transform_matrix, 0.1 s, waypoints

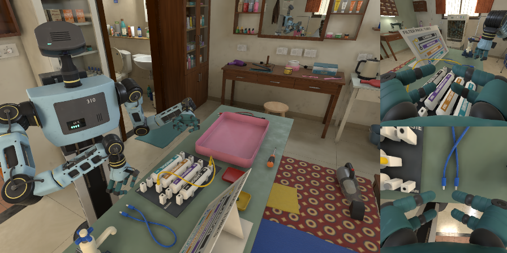R 366 27 99, 7 3 -100, 43 -90 0, 24, tips 19 -20 109, 19 20 109, -19 21 109, -19 -20 109. L 319 378 232, 72 -68 -16, -68 -73 0, 24, tips 19 20 109, 19 -20 109, -19 -20 109, -19 20 109. Base. Camera 1044 -182 764, -68 55 -49, 64 77 -1
right matrix: 0.900 0.431 0.065 0.366 0.430 -0.902 0.034 0.027 0.073 -0.002 -0.997 0.099; gripper: 0.024; thumb: 0.019 -0.020 0.109; index: 0.019 0.020 0.109; middle: -0.019 0.021 0.109; ring: -0.019 -0.020 0.109
left matrix: 0.115 -0.683 0.721 0.319 -0.105 -0.730 -0.675 0.378 0.988 0.002 -0.155 0.232; gripper: 0.024; thumb: 0.019 0.020 0.109; index: 0.019 -0.020 0.109; middle: -0.019 -0.020 0.109; ring: -0.019 0.020 0.109
base: 0.000 0.000 0.000

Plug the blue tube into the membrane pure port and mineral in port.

right matrix: 0.936 0.353 0.016 0.364 0.353 -0.936 0.001 0.021 0.015 0.005 -1.000 0.078; gripper: 0.025; thumb: 0.019 -0.021 0.109; index: 0.019 0.021 0.109; middle: -0.019 0.022 0.109; ring: -0.019 -0.021 0.109
left matrix: 0.105 -0.698 0.708 0.317 -0.102 -0.716 -0.691 0.376 0.989 0.000 -0.147 0.234; gripper: 0.025; index: 0.019 -0.021 0.109; middle: -0.019 -0.021 0.109
base: 0.000 -0.001 -0.001
